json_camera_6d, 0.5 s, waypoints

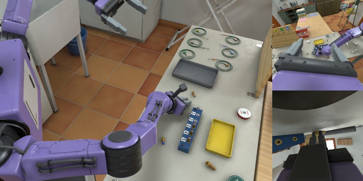R 216 49 1023, 67 0 74, -61 -58 55, 10. L -8 -226 765, 79 60 -12, -60 74 -29, 94. Camera 786, 1 -69 -72
{"right": {"position": [0.216, 0.049, 1.023], "rotation": [-0.427, 0.817, 0.387, -0.608, -0.577, 0.546], "gripper": 0.010}, "left": {"position": [-0.008, -0.226, 0.765], "rotation": [0.081, -0.299, -0.951, -0.604, 0.744, -0.285], "gripper": 0.094}}

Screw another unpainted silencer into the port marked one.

{"right": {"position": [0.201, 0.055, 1.005], "rotation": [-0.481, 0.763, 0.432, -0.467, -0.640, 0.610], "gripper": 0.007}, "left": {"position": [-0.007, -0.226, 0.766], "rotation": [0.083, -0.299, -0.951, -0.603, 0.745, -0.286], "gripper": 0.094}}
